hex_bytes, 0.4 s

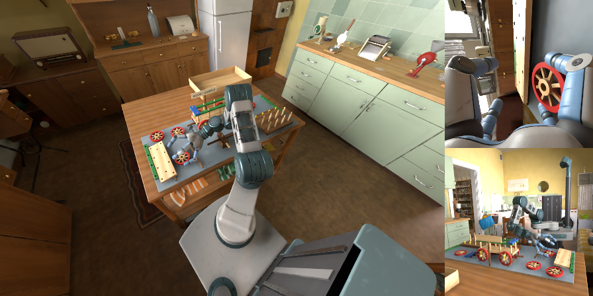R -239 644 468, -80 39 -46, 59 65 -47, 110, tips 0 -59 157, 70 0 157, 0 70 157, -59 0 157. Base. Camera 1495, 0 79 62, 100 0 0

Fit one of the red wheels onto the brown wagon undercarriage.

67F83571C7A18DD66068C8008008007938007F68007977F6800800800800800800
